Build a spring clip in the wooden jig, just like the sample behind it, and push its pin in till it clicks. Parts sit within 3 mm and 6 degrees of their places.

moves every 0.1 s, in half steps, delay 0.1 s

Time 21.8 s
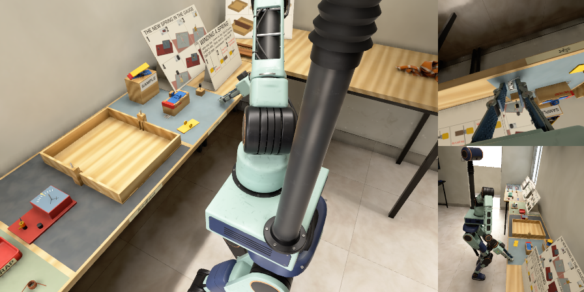C542 R509676521441572537448501415026e532552450

R498500502
R498500500500500500484
hold
hold
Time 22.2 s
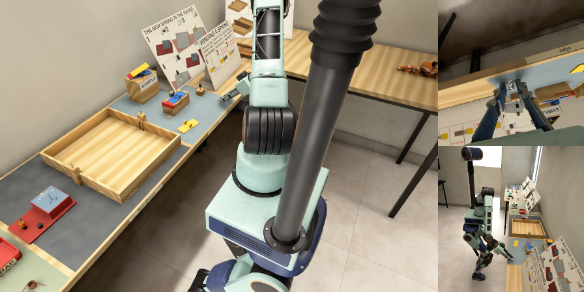C542 R508676521441572537448501415023e531553450

hold
hold
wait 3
R500494500
R500488500502498500500
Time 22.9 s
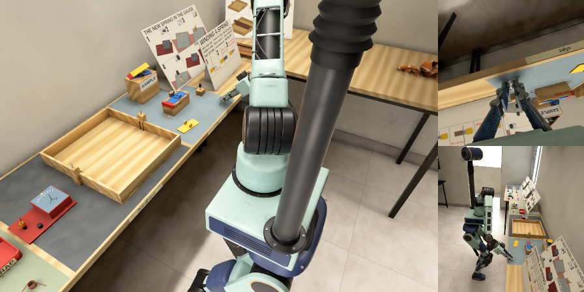C542 R508676521441572537448501415014e531553450

R494478499507492497500
R488470498513484492500
R477456494527468484500
R467448493538454476500
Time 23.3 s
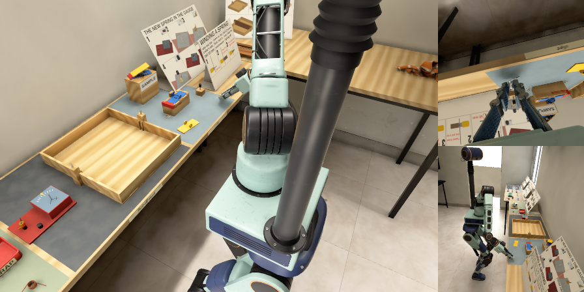C542 R507671520440571537454507412014e530549448

R459446490547442471500
R455448489551438469500
R455458489551436469500
R453468489553436470500
